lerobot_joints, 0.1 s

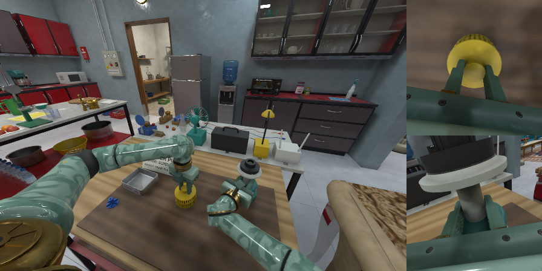R joints 69 -22 -97 48 4 -97 -46, 624 135 95, 99 -11 -6, -11 -99 0, 33. L joints 67 65 -62 112 114 -113 -96, 452 335 71, 0 0 -100, 6 -100 0, 31. Torso joints 266. Base. Head 35 28. Camera 170 51 529, 73 50 -47, 57 -82 0
{"right_j1.pos": 68.8, "right_j2.pos": -21.5, "right_j3.pos": -96.8, "right_j4.pos": 48.2, "right_j5.pos": 4.2, "right_j6.pos": -96.8, "right_j7.pos": -45.8, "right_grip.pos": 30, "left_j1.pos": 67.4, "left_j2.pos": 65.1, "left_j3.pos": -61.7, "left_j4.pos": 112.4, "left_j5.pos": 113.9, "left_j6.pos": -113.1, "left_j7.pos": -95.7, "left_grip.pos": 28, "t1.pos": 266.3, "forward.pos": 0.0, "left.pos": 0.0, "turn_left.pos": 0.0, "pan.pos": 34.5, "tilt.pos": 28.0}

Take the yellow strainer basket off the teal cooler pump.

{"right_j1.pos": 68.6, "right_j2.pos": -21.6, "right_j3.pos": -96.9, "right_j4.pos": 48.0, "right_j5.pos": 4.4, "right_j6.pos": -96.6, "right_j7.pos": -45.8, "right_grip.pos": 21, "left_j1.pos": 66.7, "left_j2.pos": 65.2, "left_j3.pos": -61.5, "left_j4.pos": 112.0, "left_j5.pos": 113.3, "left_j6.pos": -112.2, "left_j7.pos": -97.0, "left_grip.pos": 0, "t1.pos": 265.6, "forward.pos": 0.0, "left.pos": -0.1, "turn_left.pos": 0.0, "pan.pos": 34.4, "tilt.pos": 28.1}
